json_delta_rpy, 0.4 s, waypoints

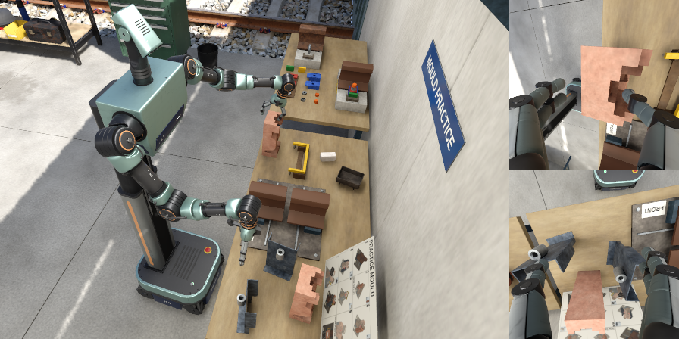R 524 -226 287, 0 0 -100, 0 100 0, 126, tips 0 -75 146, 12 74 147, -12 74 147. L 375 618 253, -31 -2 -95, 95 5 -31, 80, tips 0 49 145, 12 -48 147, -12 -48 147. Base. Camera 736 -901 1469, -19 66 -73, 95 31 2

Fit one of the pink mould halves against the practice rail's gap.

{"right": {"position": {"x": 0.1, "y": 0.1, "z": 0.1}, "middle": {"middle_x": 0.0, "middle_y": -0.1, "middle_z": 0.0}}, "left": {"position": {"x": -0.1, "y": -0.1, "z": -64.2}, "rotation": {"roll": 0.4, "pitch": -0.2, "yaw": 0.0}, "grip": 0.64, "thumb": {"thumb_x": 0.0, "thumb_y": 0.1, "thumb_z": -0.1}, "index": {"index_x": 0.0, "index_y": -0.4, "index_z": 0.0}, "middle": {"middle_x": 0.0, "middle_y": -0.4, "middle_z": 0.0}}}
